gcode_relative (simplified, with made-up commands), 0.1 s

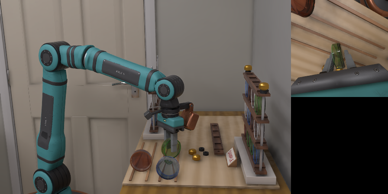R 687 -141 50, 0 0 -100, -74 67 0, 30. Camera 1047 -1423 560, -32 92 -23, 95 33 -3

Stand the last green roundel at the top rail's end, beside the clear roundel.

G91 G1 X0.0 Y0.0 Z0.0 A0.0 B0.0 C0.0 S0.0
